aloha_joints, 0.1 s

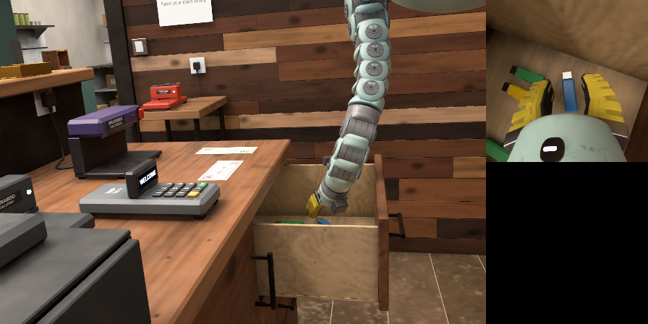R joints -56 -1 -16 6 83 22 148, 277 119 48, 62 -16 -77, -27 -96 -1, 43. Torso joints 779. Camera -639 874 513, 84 -48 -26, -51 -86 -8
[-0.969, -0.022, -0.284, 0.105, 1.442, 0.389, 2.586, 0.50, 0.779]

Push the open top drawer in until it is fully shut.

[-0.969, -0.018, -0.283, 0.100, 1.441, 0.390, 2.601, 0.48, 0.805]
